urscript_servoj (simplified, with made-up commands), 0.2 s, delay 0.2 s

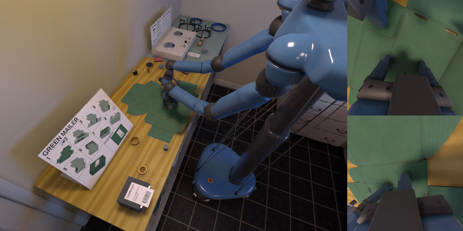R joints -8 37 45 18 -75 3, 648 -72 32, 8 31 -95, 4 -95 -30, 0. L joints -19 23 66 14 -81 -59, 561 -3 19, 7 -27 -96, -97 -23 0, 79. Torso joints 845. Base. Camera 208 802 1003, 23 -57 -79, -91 -41 3
right: servoj([-0.1343, 0.6461, 0.7773, 0.3074, -1.3098, 0.0438])
right: rq_move(255)
left: servoj([-0.3287, 0.4065, 1.1478, 0.2395, -1.4050, -1.0297])
left: rq_move(41)
set_torso([0.845])
set_base([0.000, 0.000, 0.0000])

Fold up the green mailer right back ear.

right: servoj([-0.1334, 0.6562, 0.7931, 0.3009, -1.3494, 0.0421])
right: rq_move(214)
left: servoj([-0.3337, 0.3990, 1.1214, 0.2397, -1.3756, -1.0304])
left: rq_move(38)
set_torso([0.844])
set_base([0.000, 0.000, -0.0001])
